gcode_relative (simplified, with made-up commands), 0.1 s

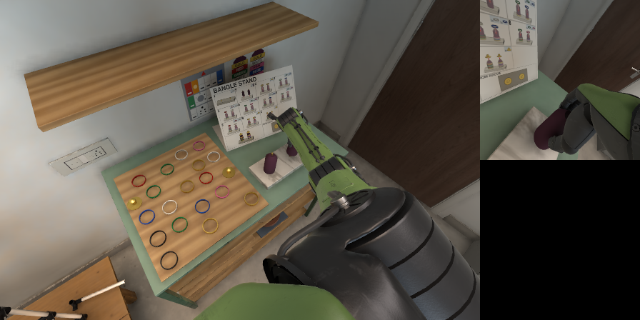R 472 -604 128, 0 0 -100, 9 -100 0, 43, tips 15 20 124, 21 77 126, 4 77 126, -13 71 121. Base. Head -37 53. Camera 110 -45 827, 48 -36 -80, -60 -80 0

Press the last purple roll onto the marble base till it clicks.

G91 G1 X-0.8 Y-0.2 Z-4.2 A0.0 B0.2 C1.0 S27.8
